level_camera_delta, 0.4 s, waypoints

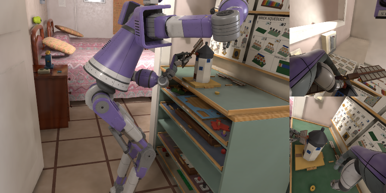R 422 150 1220, 0 100 0, 47 0 88, 28, tips 15 25 124, 23 68 125, 6 68 126, -10 40 66. L 283 248 1423, 90 -42 -15, 22 70 -68, 3, tips 15 -34 124, 16 -58 125, 7 -45 62, -10 -43 55. Base. Camera 1235, 2 35 94, 100 -5 0

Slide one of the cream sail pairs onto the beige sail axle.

R500500500t500500500i500500500r499500500 L513500504496500497497t501491498i502509497m500500500r500500500 B500500500
